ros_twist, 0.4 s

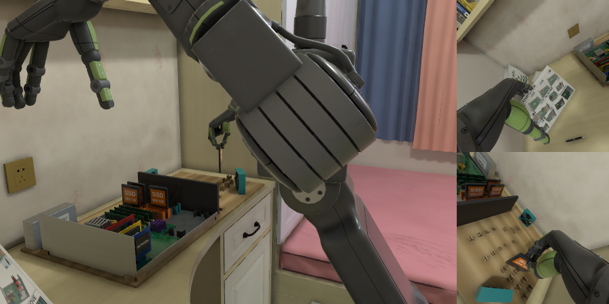R 380 -533 186, 0 -2 -100, 99 17 0, 2, tips 15 37 124, 24 53 126, 5 54 125, -9 41 58, -21 40 52. L 283 428 474, 0 -1 -100, -100 0 0, 96, tips 15 12 123, 21 -106 124, 4 -106 125, -13 -107 122, -28 -104 102. Base. Camera -54 852 531, 27 -93 -25, -96 -28 -1

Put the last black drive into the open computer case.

right_twist: {linear: {x: 0.088, y: 0.265, z: 0.095}, angular: {x: -0.06, y: -0.02, z: 0.97}}
right_gripper: {position: 0.000}
right_thumb: {thumb_x: 0.000, thumb_y: 0.000, thumb_z: 0.000}
right_index: {index_x: 0.000, index_y: 0.000, index_z: 0.000}
right_middle: {middle_x: 0.000, middle_y: 0.000, middle_z: 0.000}
right_ring: {ring_x: -0.002, ring_y: 0.002, ring_z: -0.002}
right_little: {little_x: -0.001, little_y: 0.003, little_z: -0.003}
left_twist: {linear: {x: 0.001, y: 0.000, z: 0.000}, angular: {x: 0.00, y: 0.00, z: 0.00}}
left_gripper: {position: 0.096}
left_thumb: {thumb_x: 0.000, thumb_y: 0.000, thumb_z: 0.000}
left_index: {index_x: 0.000, index_y: 0.000, index_z: 0.000}
left_middle: {middle_x: 0.000, middle_y: 0.000, middle_z: 0.000}
left_ring: {ring_x: 0.000, ring_y: 0.000, ring_z: 0.000}
left_little: {little_x: 0.000, little_y: 0.000, little_z: 0.000}
cmd_vel: {linear: {x: 0.000, y: 0.000}, angular: {z: 0.000}}
